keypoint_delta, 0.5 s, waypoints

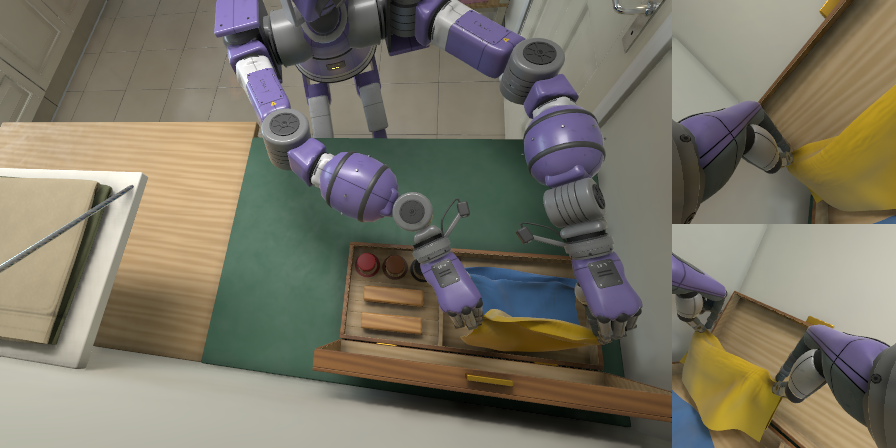R 133 676 56, 33 77 -54, 18 -61 -77, 1, tips 16 29 124, 18 44 123, 6 45 63, -10 43 56. L 326 676 33, 24 77 -59, -4 61 79, 0, tips 15 -39 123, 16 -53 124, 7 -45 63, -10 -43 56. Base. Camera 838, -16 92 35, 99 17 0

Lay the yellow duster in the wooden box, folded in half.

R502547513501499497500504504t501517495i503486493m500499501r500500500 L502547512499504505500499497t501487495i502512495m500500500r500501500 B500500500
